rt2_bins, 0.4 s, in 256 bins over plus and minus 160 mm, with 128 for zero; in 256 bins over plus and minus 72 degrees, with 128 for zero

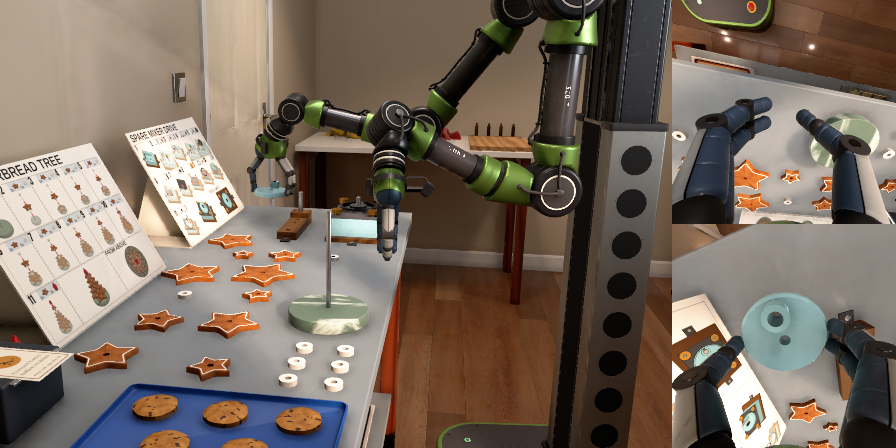R 712 -286 930, 0 0 -100, -95 32 0, 89, tips 0 -53 146, 12 53 147, -12 53 147. L 404 324 942, 0 0 -100, 1 100 0, 27, tips 0 22 146, 12 -21 146, -12 -21 146. Base. Camera 445 1555 1302, 4 -97 -25, -100 -5 1

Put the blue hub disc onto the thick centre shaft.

0 74 165 157 129 128 129 104 128 128 128 128 128 128 128 128 128 128 128 128 128 128 128 200 128 128 128 128 128 128 128 128 128 128 128 128
